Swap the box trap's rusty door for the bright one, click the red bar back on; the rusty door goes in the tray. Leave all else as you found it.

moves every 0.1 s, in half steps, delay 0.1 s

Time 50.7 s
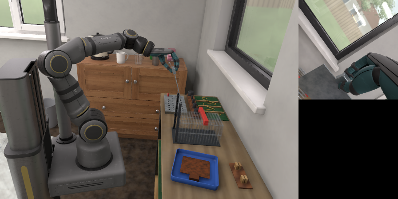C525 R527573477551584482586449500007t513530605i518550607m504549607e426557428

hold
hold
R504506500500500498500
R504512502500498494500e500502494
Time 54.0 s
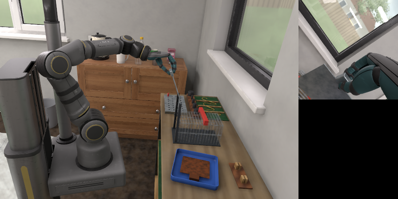C525 R526575479555581482583444501007t512530605i518550607m504550607e426558426

R504514500
R504512498
R504506498500502500500
R508502498
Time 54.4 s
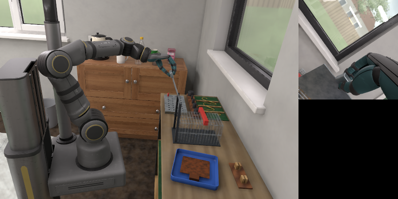C525 R526577479555581481583444500007t512530605i518550607m504550607e426557427

R522496498500500514500
R536492499500500530500
R548490497501500542500
R550492497501500544500
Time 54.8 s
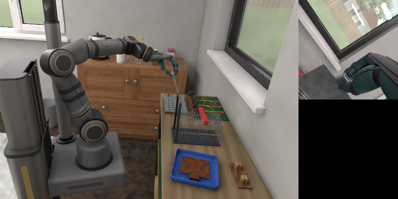C525 R529577479549585480586450499007t512530605i518550607m504550607e430556428

R536494497502500530500
R520496498
hold
hold
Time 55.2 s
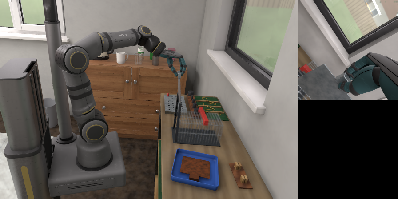C525 R534577479531593481595468499007t512530605i518550607m504550607e439553431

hold
R506502498500500504500
R512504498500500510500
R516506498500500514500
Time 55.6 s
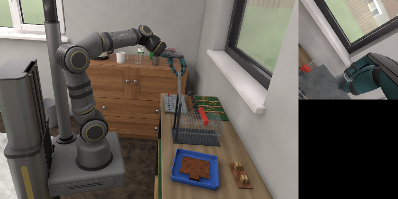C525 R535577479529594481595470499007t512530605i518550607m504550607e441553431

R518508498502500514500
R516514498502500512500
R514524498500500512500
R510554498
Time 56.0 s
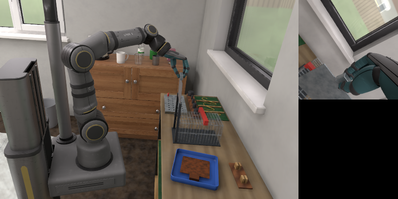C525 R537580479522596481597478499007t512530605i518550607m504550607e444552433

R506584500500500504500
R502608500
R500618498
R500622498
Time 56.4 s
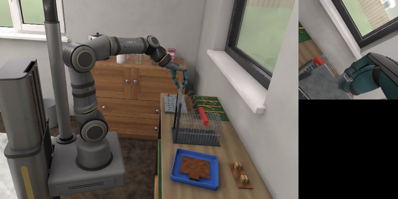C525 R538596479520596481598479499007t512530605i518550607m504550607e444552433

R500622498
R500616500
R500604498
R500582500
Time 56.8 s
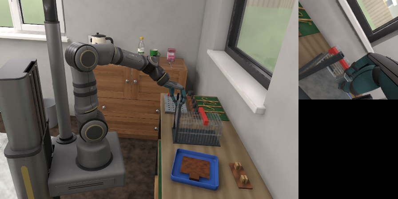C525 R538614479520596481598479499007t512530605i518550607m504550607e446552434

R502558498
R502532498
hold
hold
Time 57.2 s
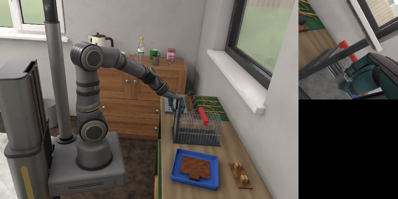C525 R538624479520596481598479499007t512530605i518550607m504550607e450552436

hold
R500500500t498503499i500494498m500493497
R502502500t499501500i500498500m500498499
Rt500499500i500501500m500501500
R502496498i500502500m500502500
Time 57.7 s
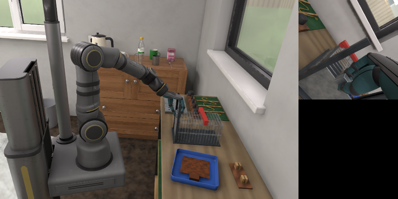C525 R538624479520596481598479499009t512528606i518549607m504549607e450552436

R506468496500500502500t501500500i500503500m500503500
R514434492498500504500t500499500i500503500m500503500
R534410493492500508500t500495499i499506499m500505499
R558406497486500514500t500491499i499509499m500508499
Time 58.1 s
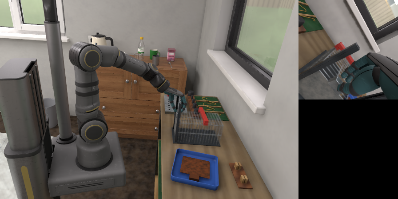C525 R540616478518596479598481499015t512526605i518553607m504554607e449552435

R584436507480500522500t500487499i500512499m500512499
R600474518476500528500i500510499
R602514524476500526500m499506499
R588534525478500522500
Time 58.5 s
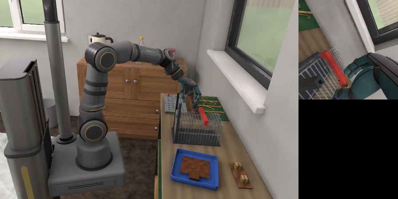C525 R553608479506595469600493500037t512515605i518564605m504565606e461553439

R558530517486500514500
R530518508
hold
hold
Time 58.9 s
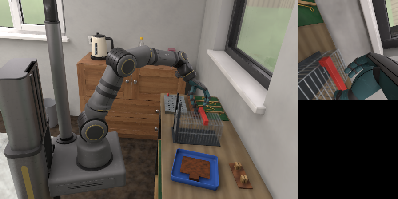C525 R562612482498592461600502500040t512513604i518566605m503566605e477558446

hold
R516508488500498498500
R532518477500496498500
R538532473500496500500
R534540477500496500500
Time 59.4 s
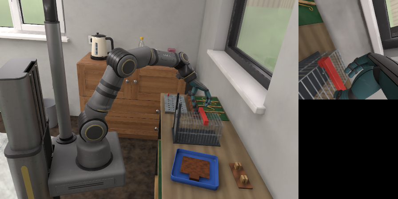C525 R564614481499592461600501501040t512513604i518566605m503566605e478559446

R520544484
R510544492500498500500
R504530496
hold
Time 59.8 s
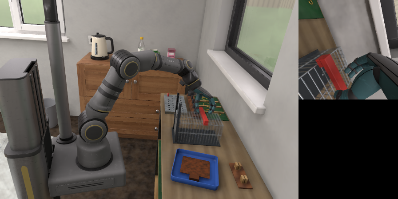C525 R568622478500592461600501503040t512513604i518566605m503566605e481560446

hold
hold
hold
Rt502514500i500490500m500489500
Rt502517500i501492501
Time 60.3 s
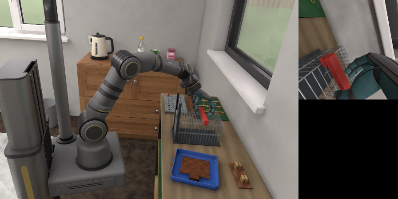C525 R568623478500592461600501503040t512513604i518566605m503566605e482560446

Rt502518500i501492501m500489500
Rt502515499i500491500m500488499
Rt501511499i500489499m500488498
Rt502516495i500488498m501487496
